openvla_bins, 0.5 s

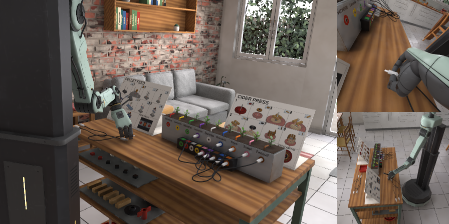R -211 140 1664, 15 88 45, 37 38 -85, 1, tips 21 41 127, 25 68 130, 8 54 75, -14 52 67. Base. Camera 1468, 5 -96 -28

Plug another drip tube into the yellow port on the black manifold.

129 93 123 141 123 108 0 129 127 128 128 128 128 128 128 128 128 128 128 128 128 128
